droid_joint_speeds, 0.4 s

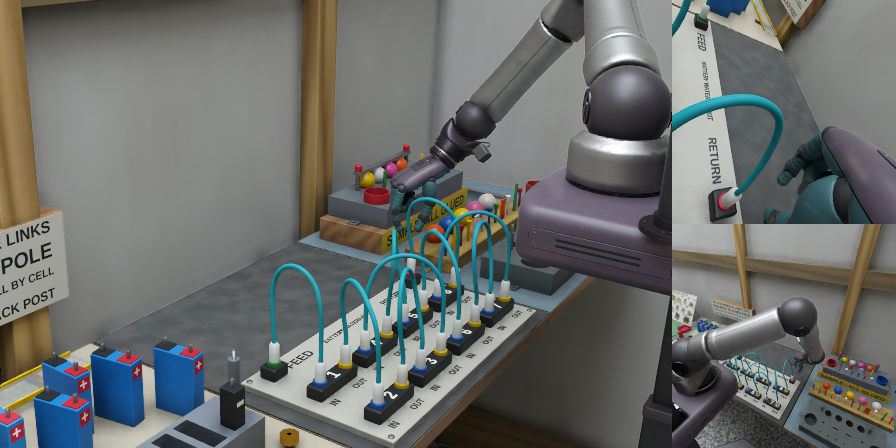R joints 63 65 31 91 23 35 -117, 490 -200 125, 5 6 -100, 64 76 7, 12, tips 15 28 124, 15 66 125, 6 43 71, -10 41 63, -21 39 59. Torso joints 887. Base. Camera -260 1218 714, 51 -79 -35, -83 -55 3

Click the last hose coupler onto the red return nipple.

[-0.05, -0.30, -0.03, -0.05, 0.06, 0.26, 0.17, 0.87, 0.000, 0.000, 0.000, 0.000, 0.000, 0.000, 0.000, 0.000, 0.004, 0.000, -0.003, 0.003, 0.000, 0.000, 0.000, -0.001, 0.000, 0.000, 0.000]
